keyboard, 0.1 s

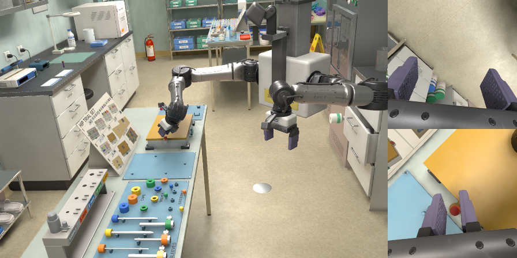R -211 766 1669, -49 77 42, 65 0 76, 22. L 255 600 1164, 0 100 0, -62 0 78, 94. Base. Camera 864, -3 42 91, 100 8 0

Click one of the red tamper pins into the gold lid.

R> x22
